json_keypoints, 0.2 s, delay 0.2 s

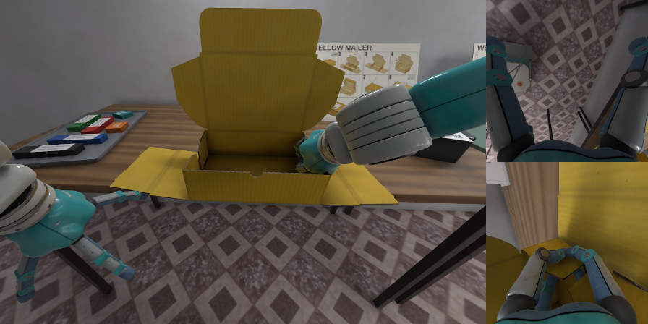R 503 -134 811, 73 3 -68, -51 68 -52, 2, tips 0 -6 122, 6 0 123, 0 9 122, -7 0 122. L 326 261 753, 30 1 -95, 51 84 17, 126, tips 0 95 108, 95 0 108, 0 -95 109, -93 0 110. Base. Head 2 34. Camera 165 3 1029, 83 3 -56, 3 -100 0
{"right": {"points": [414.5, -138.3, 892.1, 508.1, -141.6, 816.4, 497.0, -127.0, 805.1], "thumb": [0.0, -6.3, 121.7], "index": [6.2, 0.0, 122.6], "middle": [0.0, 8.6, 122.1], "ring": [-7.3, 0.0, 121.9]}, "left": {"points": [290.3, 259.3, 867.6, 363.5, 322.4, 765.6, 289.4, 198.9, 740.7], "thumb": [0.0, 94.5, 107.5], "index": [95.5, 0.0, 108.4], "middle": [0.0, -95.0, 108.7], "ring": [-92.8, 0.0, 110.2]}, "base": [0.0, 0.0, 0.000], "head": [0.033, 0.594]}

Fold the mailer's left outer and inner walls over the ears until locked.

{"right": {"points": [415.0, -138.1, 887.3, 509.0, -141.2, 812.0, 498.7, -127.7, 801.4], "thumb": [2.0, 18.8, 101.6], "index": [-32.7, -1.0, 76.6], "middle": [4.0, -27.3, 86.1], "ring": [23.8, -2.0, 95.8]}, "left": {"points": [306.7, 251.4, 916.8, 375.0, 310.6, 809.2, 287.8, 195.0, 789.6], "thumb": [0.0, 94.4, 107.6], "index": [95.4, 0.0, 108.0], "middle": [0.0, -94.8, 108.1], "ring": [-96.7, 0.0, 107.2]}, "base": [-0.1, 0.0, 0.000]}
